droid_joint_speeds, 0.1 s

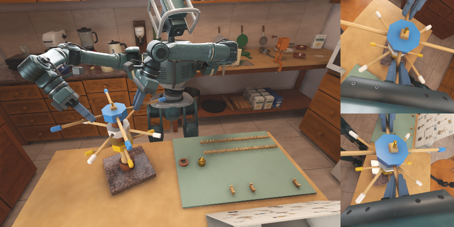R joints 127 53 -122 67 -37 84 -108, 535 -321 316, 11 57 -81, 86 35 37, 9. L joints 112 -3 -88 68 -72 69 5, 479 -177 316, 18 -45 -88, -93 -37 0, 9. Torso joints 438. Base. Camera 1040 -92 655, -82 6 -56, 9 100 -3

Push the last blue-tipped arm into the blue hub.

[0.00, 0.00, 0.00, 0.00, 0.00, 0.00, 0.00, 0.81, 0.00, 0.00, 0.00, 0.00, 0.00, 0.00, 0.00, 0.81, 0.000, 0.000, 0.000, 0.00]
